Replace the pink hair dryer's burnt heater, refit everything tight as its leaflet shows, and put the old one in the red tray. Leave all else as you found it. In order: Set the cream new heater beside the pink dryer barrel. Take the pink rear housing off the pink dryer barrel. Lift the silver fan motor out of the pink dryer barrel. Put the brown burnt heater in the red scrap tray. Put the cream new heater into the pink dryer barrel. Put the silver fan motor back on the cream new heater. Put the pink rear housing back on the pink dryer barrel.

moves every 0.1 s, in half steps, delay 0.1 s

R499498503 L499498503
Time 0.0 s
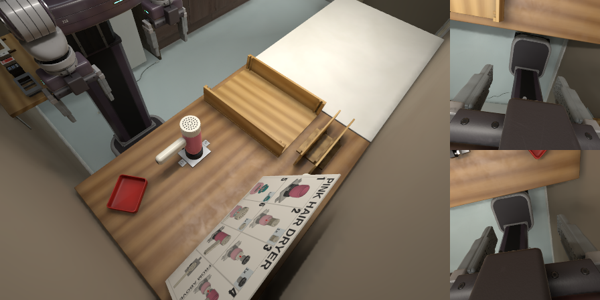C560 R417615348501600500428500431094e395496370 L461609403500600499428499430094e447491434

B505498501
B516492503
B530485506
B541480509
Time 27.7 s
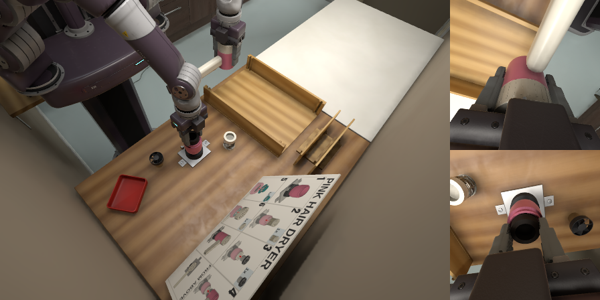C560 R479649348500600500431500428042e433541359 L505625411500600500416500554058e463516431

R498444501
R498430501
R488434495
R471452481
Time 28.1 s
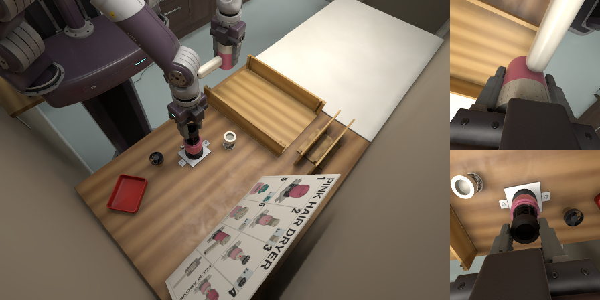C560 R479637348501600500431500428042e429535360 L505625411500600500416500554058e463516431

R451470464
R429482451
R415490442
R409496438
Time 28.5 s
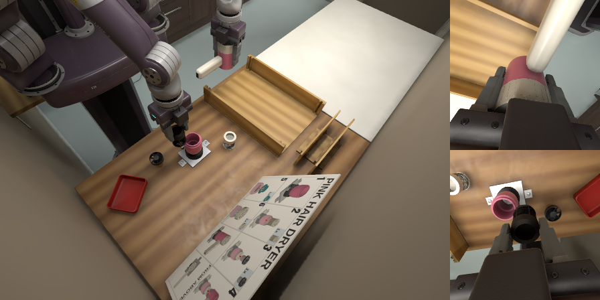C560 R468632340501600500431501428042e420529358 L505625411500600500416500554058e463516431

R409498438
R409500438
R411504437501500502500
R411512437
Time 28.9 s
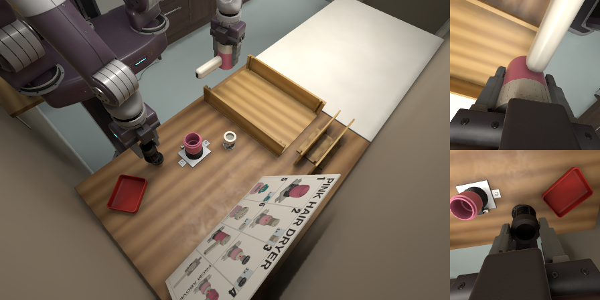C560 R449632326501600500431501428042e410524352 L505625411500600500416500554058e463516431

R416522443
R425534448
R439548459
R455558473
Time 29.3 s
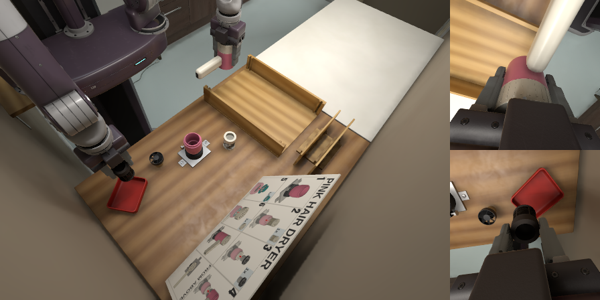C560 R433638314501600501431501428042e404525344 L505625411500600500416500554058e463516431

R472556485
R486550494
R493536499
hold
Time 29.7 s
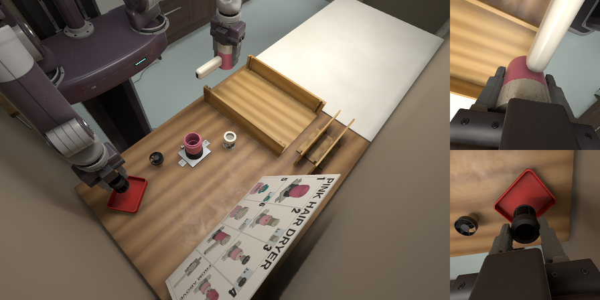C560 R428649311500600501431500428042e406531337 L505625411500600500416500554058e463516431

R498502501
hold
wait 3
R499498503
hold
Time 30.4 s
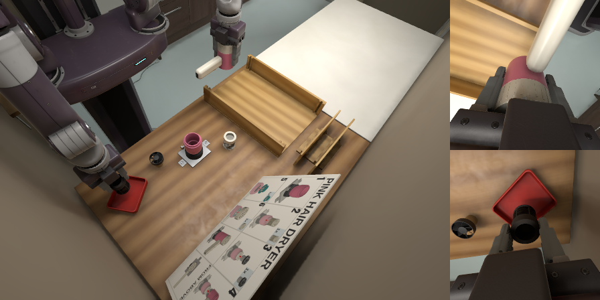C560 R428650311500600500431500428042e406532336 L505625411500600500416500554058e463516431

hold
hold
R498514501
R498530501
R499540503
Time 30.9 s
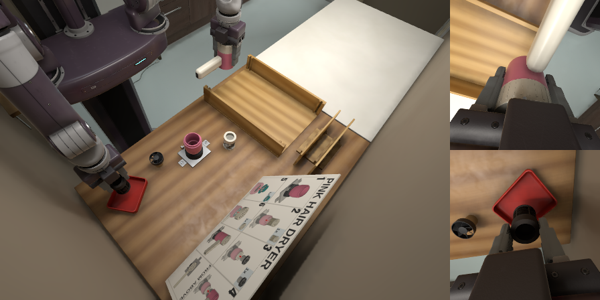C560 R428651311500600500431500428042e407533335 L505625411500600500416500554058e463516431

R499542503499500498500
R497534504
R498522501
R498510501
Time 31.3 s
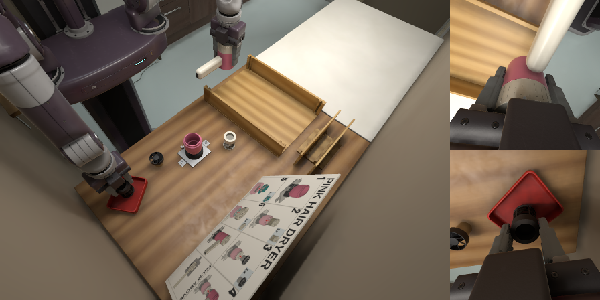C560 R429660311500600500431500428042e410539331 L505625411500600500416500554058e463516431

hold
hold
hold
R498500501500500500530
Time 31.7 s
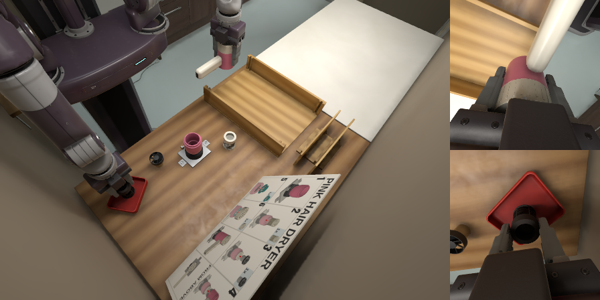C560 R429661311500600500431500428042e411540331 L505625411500600500416500554058e463516431

hold
hold
hold
R496486502
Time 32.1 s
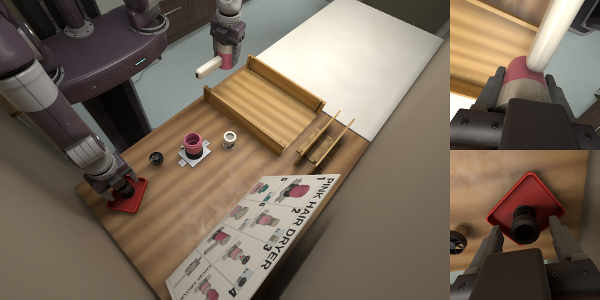C560 R429661311500600500431500428072e411540331 L505625411500600500416500554058e463516431

R498464501
R504440504500498500500
R516426510499496498500
R537432520498488496500
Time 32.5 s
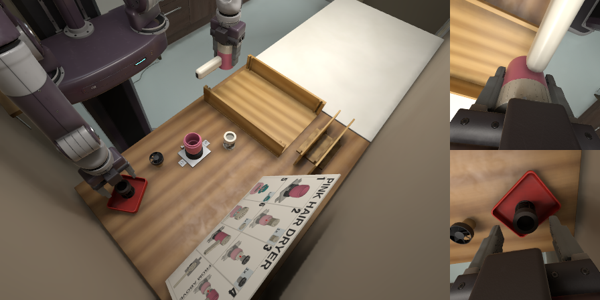C560 R429653311501600499432500427072e408535334 L505625411500600500416500554058e463516431

R563446533496480497500
R582466544496474497500
R595482551497470495500
R599492556497468495500
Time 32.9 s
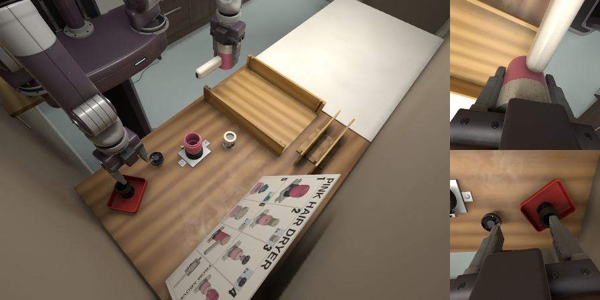C560 R443643319503600497443499418072e409529344 L505625411500600500416500554058e463516431

R602496557499470494500
R602498557499472494500
R602500557499474494500
R602500557498476492500
